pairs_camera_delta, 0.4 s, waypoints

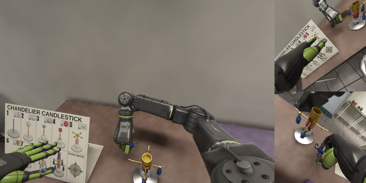R -33 253 589, 9 82 56, -20 56 -80, 6, tips 17 31 107, 18 61 107, 6 43 67, -10 41 60, -21 40 54. L -302 254 362, 0 81 58, -32 55 -77, 47, tips 69 -88 87, 34 -144 96, 6 -155 100, -23 -148 93, -49 -123 83. Base. Camera 625, 0 -82 -58

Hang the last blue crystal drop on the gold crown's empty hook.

R: position x=-20 y=+10 z=-32 rotation rx=-3.8 ry=+16.7 rz=-3.8 grip=-2 thumb thumb_x=+0 thumb_y=+1 thumb_z=-1 index index_x=+0 index_y=-2 index_z=-1 middle middle_x=+0 middle_y=+0 middle_z=+0 ring ring_x=+0 ring_y=+0 ring_z=+0 little little_x=+0 little_y=+0 little_z=+0 | L: position x=+0 y=+0 z=+0 rotation rx=-0.1 ry=+0.0 rz=+0.0 grip=+1 thumb thumb_x=+0 thumb_y=+0 thumb_z=+0 index index_x=+0 index_y=-2 index_z=-3 middle middle_x=+0 middle_y=-2 middle_z=-3 ring ring_x=+0 ring_y=+0 ring_z=+0 little little_x=+0 little_y=+0 little_z=-2 | base forward=+0 left=+0 turn_left=+0.0
